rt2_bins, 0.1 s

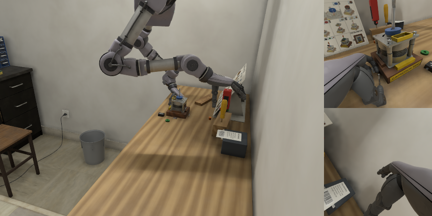R 323 -291 287, 35 -8 -93, 93 13 34, 96, tips 15 -12 123, 26 105 124, 5 106 125, -16 106 122, -40 102 103. L 121 250 -1, -18 -40 -90, -92 40 1, 22, tips 16 -21 108, 23 -72 110, 5 -44 74, -11 -40 66, -27 -38 59. Base. Camera 88 -1221 658, -4 91 -41, 100 5 3

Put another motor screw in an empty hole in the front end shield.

0 128 128 128 128 128 128 0 128 128 128 128 128 128 128 128 128 128 128 128 128 128 128 128 128 128 129 130 128 200 128 127 128 128 130 128 128 128 128 128 128 128 128 128 128 128 128 128
